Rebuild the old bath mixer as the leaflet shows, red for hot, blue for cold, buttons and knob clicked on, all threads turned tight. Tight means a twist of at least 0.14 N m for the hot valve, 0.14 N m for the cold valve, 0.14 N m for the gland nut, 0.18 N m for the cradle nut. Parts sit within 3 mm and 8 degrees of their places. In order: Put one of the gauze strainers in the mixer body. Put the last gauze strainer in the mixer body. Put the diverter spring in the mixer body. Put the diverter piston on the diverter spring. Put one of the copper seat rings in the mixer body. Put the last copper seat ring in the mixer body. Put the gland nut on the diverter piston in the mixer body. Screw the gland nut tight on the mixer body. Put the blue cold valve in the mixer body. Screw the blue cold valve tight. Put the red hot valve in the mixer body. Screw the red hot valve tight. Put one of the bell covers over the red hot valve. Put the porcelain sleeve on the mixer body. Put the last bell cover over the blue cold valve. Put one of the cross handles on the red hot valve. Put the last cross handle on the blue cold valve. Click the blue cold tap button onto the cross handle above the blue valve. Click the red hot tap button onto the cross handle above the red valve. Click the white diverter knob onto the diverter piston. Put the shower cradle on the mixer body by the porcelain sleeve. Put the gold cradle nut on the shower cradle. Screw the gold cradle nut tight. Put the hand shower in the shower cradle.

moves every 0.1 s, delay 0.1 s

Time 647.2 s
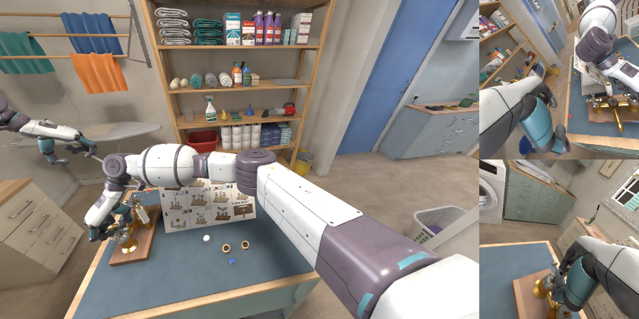C536 R389637329500600500438500421006t525540632i526578635m509556579e512575338 L346589374500600500420500439028t524475634i525408635m509446593e336542251

R500512499
R500508500
hold
R500501499
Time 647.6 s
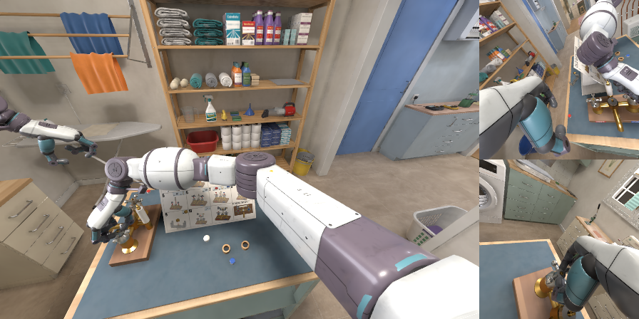C536 R389641329500600500438500421006t525540632i526577634m509556579e512578337 L346589374500600500420500439028t524475634i525408635m509446593e336542251

hold
hold
hold
Rt500503499i500496499
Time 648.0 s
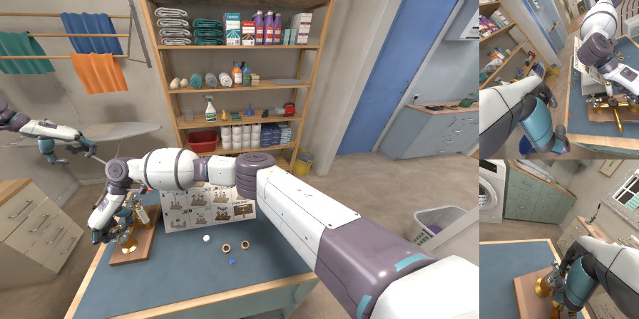C536 R389642329500600500438500421006t525540632i526577634m509556579e512578337 L346589374500600500420500439028t524475634i525408635m509446593e336542251

R500500499500499500500t499500500i500499500
R500500500500498500500t500499500i500501500
R500500500500498500500
Rt501500500i500501500
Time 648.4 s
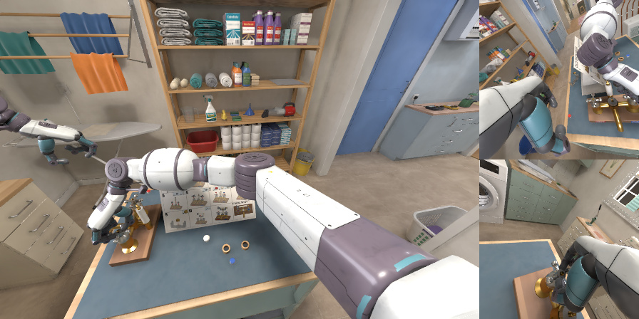C536 R389641329500600500440500420008t524538633i526578635m509556579e511578337 L346589374500600500420500439028t524475634i525408635m509446593e336542251

Rt501499500i500501500
Rt501497500i500503500
hold
Rt500498500i500501500
